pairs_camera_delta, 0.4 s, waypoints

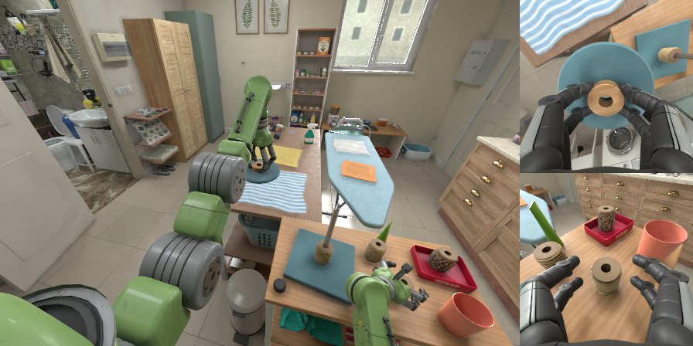R 459 349 619, 79 21 58, 43 50 -75, 76, tips 19 -46 146, 18 46 146, -18 46 146, -18 -45 146. L -3 -27 705, 1 83 56, 75 36 -55, 33, tips 18 24 146, 18 -26 146, -18 -25 146, -18 24 146. Camera 748, 0 -83 -56

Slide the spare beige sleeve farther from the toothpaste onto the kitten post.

R: position x=+21 y=+48 z=+44 grip=-1 thumb thumb_x=+0 thumb_y=+0 thumb_z=+0 index index_x=+0 index_y=-1 index_z=+0 middle middle_x=+0 middle_y=-1 middle_z=+0 ring ring_x=+0 ring_y=+1 ring_z=+0 | L: position x=+0 y=-1 z=+0 grip=-15 thumb thumb_x=-1 thumb_y=-32 thumb_z=-16 index index_x=+2 index_y=+45 index_z=-25 middle middle_x=+2 middle_y=+44 middle_z=-23 ring ring_x=+2 ring_y=-42 ring_z=-22
